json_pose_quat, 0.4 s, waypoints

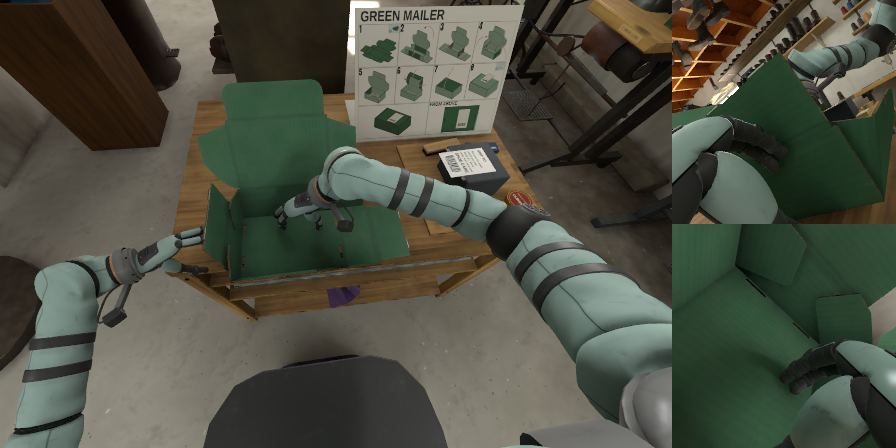R 490 12 15, 1 -1 -100, 17 99 -1, 68, tips 13 -1 104, 18 80 105, 4 79 105. L 425 195 48, 7 -71 -70, -48 59 -65, 65, tips 13 -2 105, 18 -81 105, 3 -78 105. Base. Head -8 46. Camera 201 -11 535, 48 -10 -87, -13 -99 4
{"right": {"position": [0.490, 0.012, 0.015], "rotation": [0.003, 0.086, 0.996, -0.004], "gripper": 0.068, "thumb": [0.013, -0.001, 0.104], "index": [0.018, 0.080, 0.105], "middle": [0.004, 0.079, 0.105]}, "left": {"position": [0.425, 0.195, 0.048], "rotation": [0.062, 0.240, -0.889, 0.384], "gripper": 0.065, "thumb": [0.013, -0.002, 0.105], "index": [0.018, -0.081, 0.105], "middle": [0.003, -0.078, 0.105]}, "base": [0.000, 0.000, 0.000], "head": [-0.139, 0.802]}

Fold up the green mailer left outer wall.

{"right": {"position": [0.489, 0.011, 0.004], "rotation": [-0.002, 0.083, 0.996, -0.023], "gripper": 0.070, "middle": [0.005, 0.083, 0.107]}, "left": {"position": [0.443, 0.194, 0.084], "rotation": [-0.010, 0.160, -0.938, 0.306], "gripper": 0.078, "thumb": [0.013, 0.005, 0.105], "index": [0.018, -0.090, 0.104], "middle": [0.003, -0.083, 0.105]}, "head": [-0.136, 0.801]}
